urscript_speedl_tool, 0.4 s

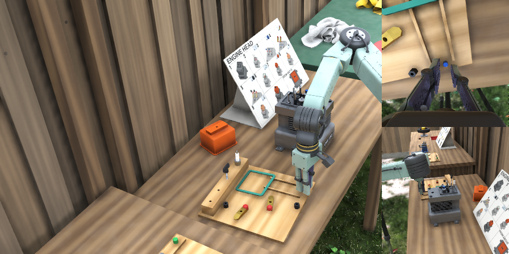R 244 1043 1169, 0 100 0, 70 0 72, 22. Base. Camera 1088, -6 56 83, 99 11 0

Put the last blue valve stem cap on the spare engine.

speedl(in_tool([0.001, 0.000, 0.024, 0.00, 0.00, 0.00]), a=5)
rq_move(209)
set_base([0.000, 0.000, 0.000])
